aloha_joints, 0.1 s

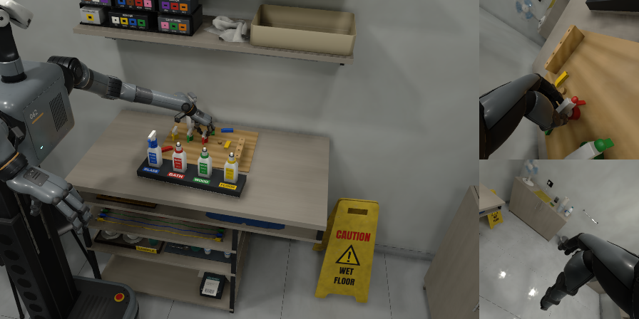R joints -32 78 67 135 92 -89 28, 391 -409 1390, 0 0 -100, 100 0 0, 96, tips 17 -13 122, 29 106 123, 6 107 125, -18 107 121. L joints 2 53 -4 54 70 -29 -41, 445 708 884, 1 28 -96, -100 1 0, 19, tips 17 -29 124, 25 -64 125, 6 -64 124, -13 -40 66. Torso joints 858. Base. Camera 858 -987 2051, -11 79 -61, 99 16 4
[0.030, 0.922, -0.061, 0.944, 1.216, -0.501, -0.723, 0.19, 0.017, -0.029, 0.124, 0.025, -0.064, 0.125, 0.006, -0.064, 0.124, -0.013, -0.040, 0.066, -0.557, 1.365, 1.168, 2.356, 1.612, -1.546, 0.495, 1.00, 0.017, -0.013, 0.122, 0.029, 0.106, 0.123, 0.006, 0.107, 0.125, -0.018, 0.107, 0.121, 0.858, 0.000, 0.000, 0.000]

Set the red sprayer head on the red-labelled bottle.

[0.038, 0.917, -0.064, 0.930, 1.222, -0.497, -0.737, 0.10, 0.017, -0.034, 0.124, 0.025, -0.059, 0.125, 0.006, -0.059, 0.124, -0.013, -0.040, 0.066, -0.557, 1.364, 1.168, 2.356, 1.612, -1.547, 0.495, 1.00, 0.017, -0.013, 0.122, 0.029, 0.106, 0.124, 0.006, 0.107, 0.125, -0.018, 0.107, 0.121, 0.858, 0.000, 0.000, 0.000]
